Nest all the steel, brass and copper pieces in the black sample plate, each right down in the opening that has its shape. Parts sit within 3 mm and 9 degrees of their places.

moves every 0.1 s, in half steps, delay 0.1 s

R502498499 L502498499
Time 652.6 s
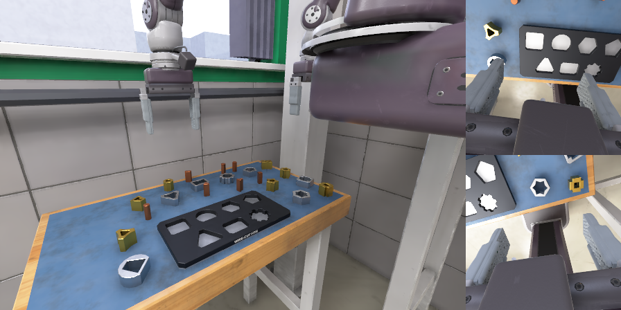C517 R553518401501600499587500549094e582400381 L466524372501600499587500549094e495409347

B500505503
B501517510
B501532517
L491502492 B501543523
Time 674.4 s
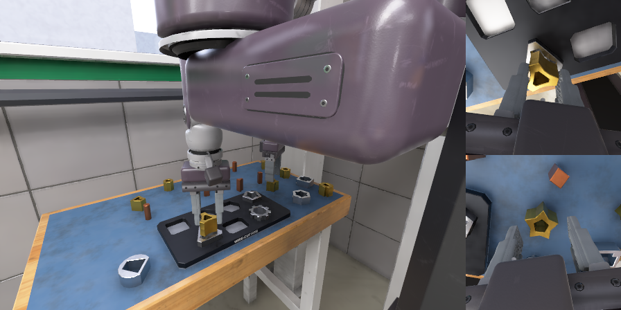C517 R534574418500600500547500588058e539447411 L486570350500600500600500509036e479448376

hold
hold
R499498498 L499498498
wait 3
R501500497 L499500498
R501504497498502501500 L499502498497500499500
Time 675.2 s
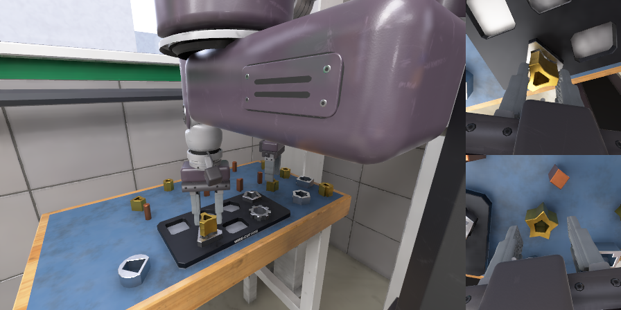C517 R533574418500600500547500588058e539447411 L486570350500600500600500509036e479448376

R501506497 L499506498
R501506497 L499508498
R499504498 L501508497
R501504497 L501508497
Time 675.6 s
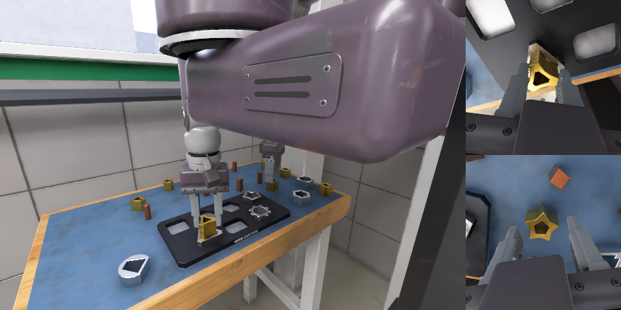C517 R533575418500600499548501588058e538448413 L486571350501600498600499509036e478449376

R501504497 L499512498
R499504498 L500510500
R499506498 L501508497
R501506497 L501508497
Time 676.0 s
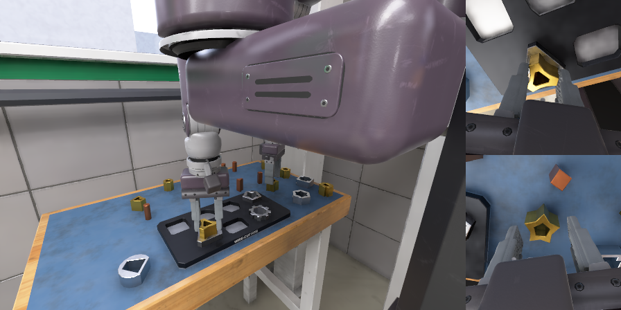C517 R533576418500600499548501588058e538449413 L486574350501600498600499509036e478452376

R502504499 L501510497
R502504499 L501510497
R501506497 L500508500
L500504500
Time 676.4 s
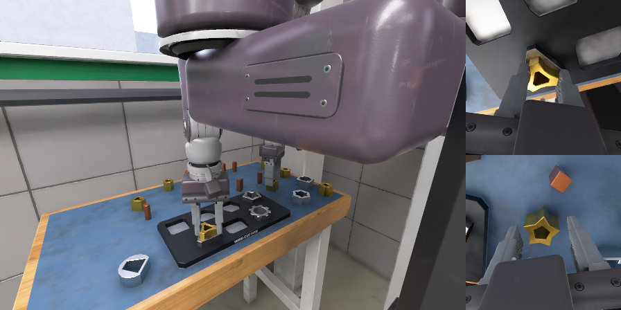C517 R533578418500600499548501588058e538450413 L486576350501600498600499509036e478455377

hold
hold
R500498500502500499460 L501502497500500500512
R500498500502500499460
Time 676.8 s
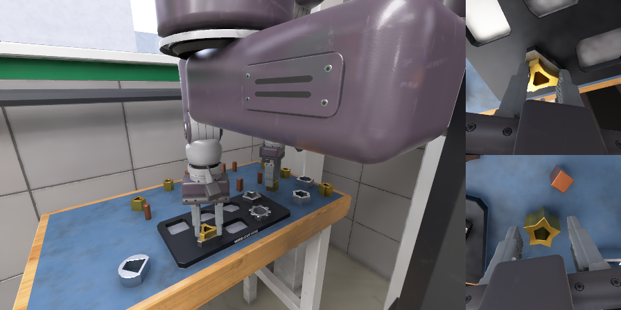C517 R534578418500600499548501588058e538451413 L486577350501600498600499509036e478455377

R499498498500500500460
R499498498500500500490 L499500498
R501498497500500500490
R501498497500500500490
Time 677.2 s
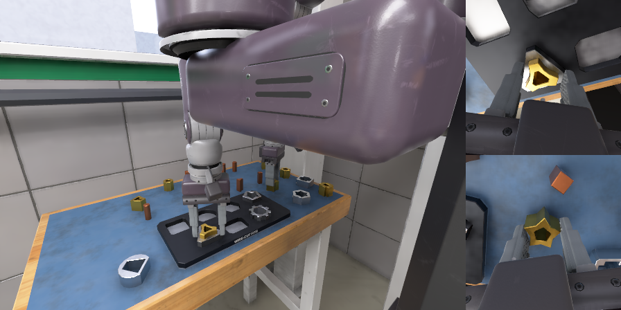C517 R533578418500600500548500588041e539451412 L486577350501600498600499509048e478455377

hold
L501498497
hold
R499488498502502499500
R499474496501506497500
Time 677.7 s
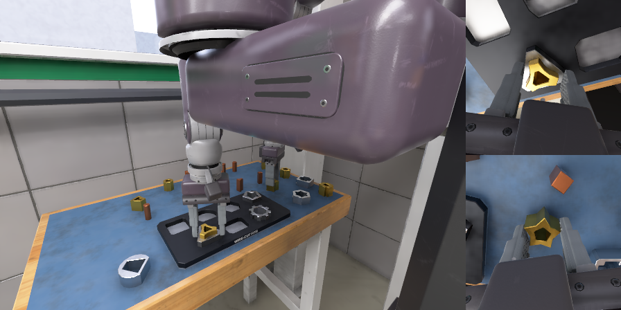C517 R533578418500600499548500588041e539451412 L486577350501600498600499509048e478455377

R487462481503510497500
R470454459503514497500
R454462444504512499500
R448480433502508499500
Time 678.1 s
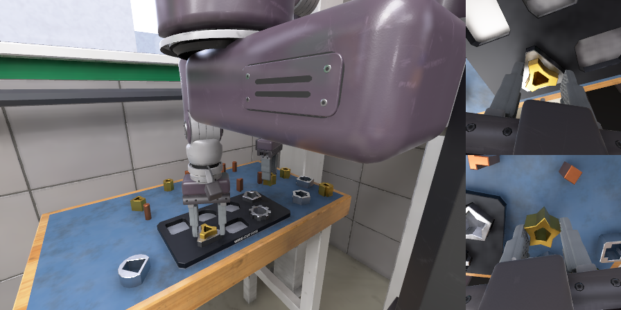C517 R529570413502600502555497583041e540445402 L486577350501600498600500509048e478455377

R446494431500506500500
R447500433499506503500
R454504444495506504500
R470506459493506504500
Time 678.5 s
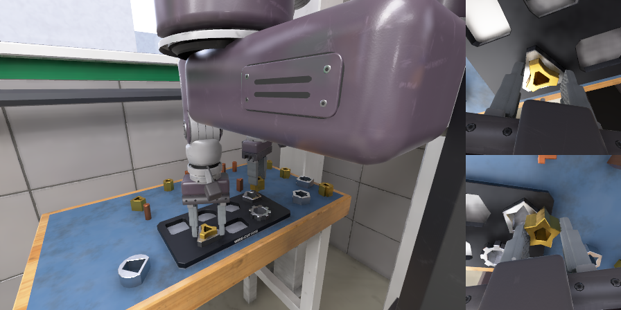C517 R518569399503600503559496581041e534444389 L486577350501600498600499509048e478455377

R486504477
R496502493
R501500497499500503500
hold
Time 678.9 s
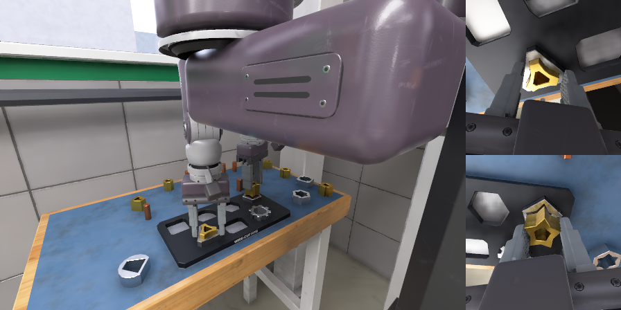C517 R514570395501600500561499579041e530445387 L486577350501600498600499509048e478455377

hold
hold
R500498500
R500500500
R500504500
